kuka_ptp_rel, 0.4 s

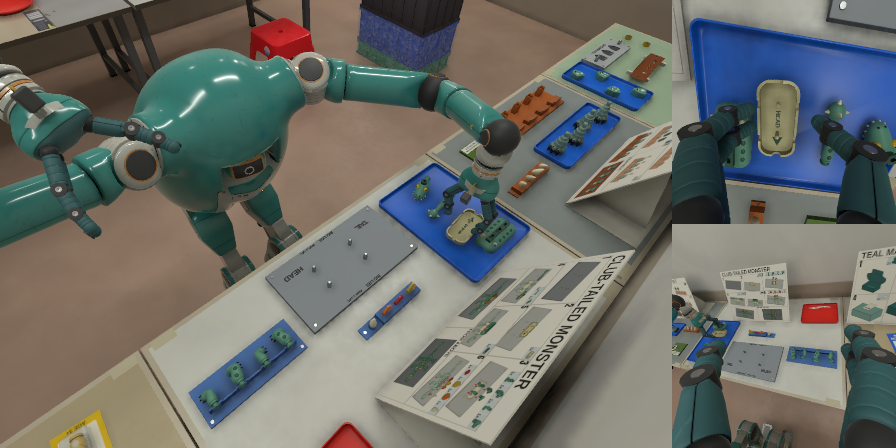R joints 56 100 55 125 -70 96 -37, 362 -284 404, 81 32 -50, 26 -95 -19, 126, tips 0 -75 146, 12 74 147, -12 74 147. L joints 93 71 -40 85 -93 103 -140, 587 307 58, 3 -9 -100, -99 -10 -2, 61, tips 0 40 146, 12 -39 146, -12 -39 146. Torso joints 331. Base. Camera 795 -324 777, -44 42 -79, 67 74 3

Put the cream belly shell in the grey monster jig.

L: PTP_REL {A1 3.34, A2 -0.10, A3 -4.56, A4 -2.40, A5 -2.09, A6 0.68, A7 -1.66}
L: GRIP(63.8)
L: SET_thumb({thumb_x 0.0, thumb_y 4.7, thumb_z 0.6})
L: SET_index({index_x 0.0, index_y -3.8, index_z 0.1})
L: SET_middle({middle_x 0.0, middle_y -3.8, middle_z 0.1})
